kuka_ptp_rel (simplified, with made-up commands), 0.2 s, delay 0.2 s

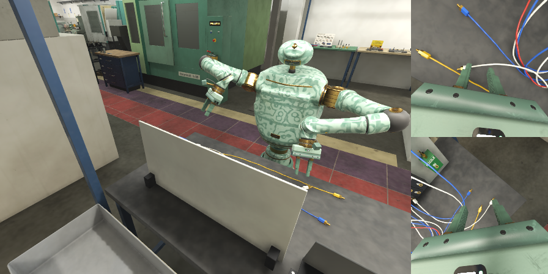R joints 139 56 -117 125 -134 108 -115, 481 -305 250, 44 -30 -84, -57 -82 -1, 56. L joints 106 51 -110 127 -151 96 -108, 475 237 90, 42 16 -89, 35 -94 0, 36. Torso joints 308. Base. Camera 1284 312 701, -68 -52 -52, -60 80 -1

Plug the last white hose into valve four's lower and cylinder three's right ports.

R: PTP_REL {A1 -2.04, A2 -1.13, A3 -1.17, A4 -0.90, A5 -2.52, A6 0.61, A7 4.49}
L: PTP_REL {A1 0.57, A2 -2.59, A3 -0.06, A4 -1.21, A5 -0.68, A6 5.35, A7 5.59}
L: GRIP(32.8)
